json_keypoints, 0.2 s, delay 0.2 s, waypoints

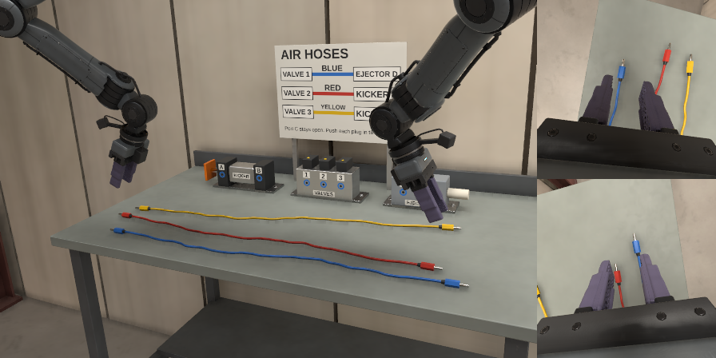R 174 -394 1006, 4 -44 -90, -100 -2 -3, 36. L 113 414 1008, -3 44 -90, 100 8 0, 36. Base. Camera -869 -630 1420, 82 49 -30, 50 -87 -6
{"right": {"points": [169.0, -341.5, 1113.5, 201.7, -393.7, 1006.7, 145.8, -394.9, 1004.9]}, "left": {"points": [116.6, 360.3, 1115.3, 140.6, 415.9, 1008.0, 84.5, 411.4, 1007.8]}, "base": [0.0, 0.0, 0.000]}

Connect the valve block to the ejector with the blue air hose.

{"right": {"points": [160.7, -345.6, 1114.4, 192.7, -396.7, 1007.0, 136.8, -400.4, 1006.7]}, "left": {"points": [114.1, 357.7, 1114.3, 138.0, 413.3, 1006.9, 82.0, 408.8, 1006.8]}, "base": [-0.1, 0.1, 0.000]}
